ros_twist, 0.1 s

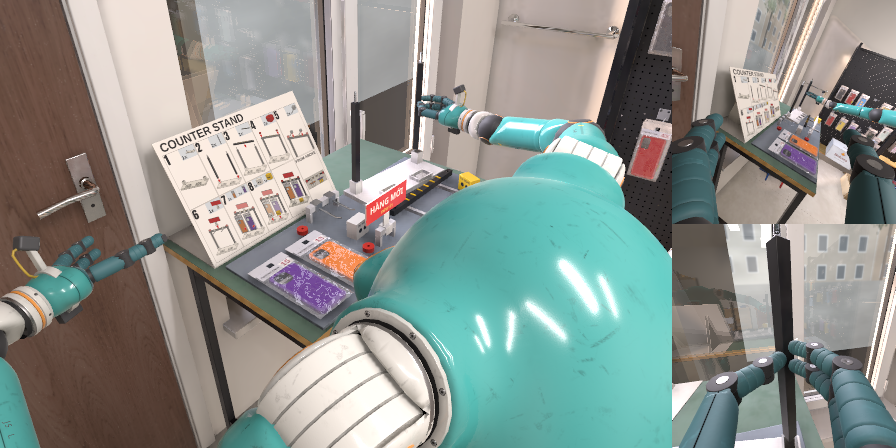R 584 -736 204, 99 -16 1, -16 -99 0, 2, tips 0 -6 142, 12 13 146, -12 13 147. L 513 186 277, 33 -94 -7, -89 -33 32, 126, tips 0 75 145, 12 -74 147, -12 -74 147. Base. Camera -140 422 713, 56 -61 -55, -75 -66 -3

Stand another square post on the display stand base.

right_twist: {linear: {x: -0.001, y: 0.011, z: 0.004}, angular: {x: 0.00, y: 0.00, z: -0.26}}
right_gripper: {position: 0.000}
right_thumb: {thumb_x: 0.000, thumb_y: 0.000, thumb_z: 0.000}
right_index: {index_x: 0.000, index_y: 0.000, index_z: 0.000}
right_middle: {middle_x: 0.000, middle_y: 0.000, middle_z: 0.000}
left_twist: {linear: {x: 0.000, y: 0.000, z: 0.000}, angular: {x: 0.00, y: 0.00, z: 0.00}}
left_gripper: {position: 0.126}
left_thumb: {thumb_x: 0.000, thumb_y: 0.000, thumb_z: 0.000}
left_index: {index_x: 0.000, index_y: 0.000, index_z: 0.000}
left_middle: {middle_x: 0.000, middle_y: 0.000, middle_z: 0.000}
cmd_vel: {linear: {x: 0.000, y: 0.000}, angular: {z: 0.00}}
